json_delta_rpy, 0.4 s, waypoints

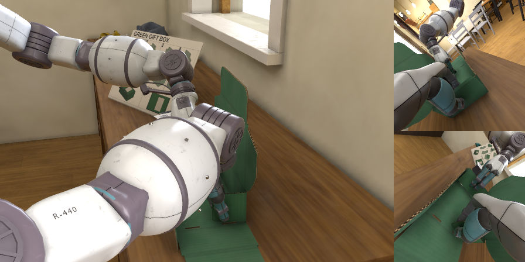R 689 -120 30, 28 -11 -96, 9 99 -9, 0, tips 22 46 153, 28 65 155, 7 60 151. L 683 91 57, 13 -18 -98, 15 98 -16, 12, tips 22 -41 152, 29 -74 153, 6 -73 152. Base. Camera 407 -845 535, 28 88 -38, 95 -30 -1

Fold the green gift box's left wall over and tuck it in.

{"right": {"position": {"x": -0.4, "y": 0.6, "z": -4.8}, "rotation": {"roll": 0.0, "pitch": 0.3, "yaw": 0.3}, "thumb": {"thumb_x": -3.8, "thumb_y": 30.0, "thumb_z": -13.0}, "index": {"index_x": 0.8, "index_y": -17.4, "index_z": -7.3}, "middle": {"middle_x": 0.0, "middle_y": -5.0, "middle_z": -2.4}}, "left": {"position": {"x": 1.2, "y": -2.4, "z": -1.7}, "rotation": {"roll": 6.0, "pitch": -0.8, "yaw": 0.7}, "grip": 0.00, "thumb": {"thumb_x": 2.0, "thumb_y": -25.0, "thumb_z": -8.5}, "index": {"index_x": 0.0, "index_y": 13.3, "index_z": -4.5}, "middle": {"middle_x": 0.8, "middle_y": 9.6, "middle_z": -4.8}}}
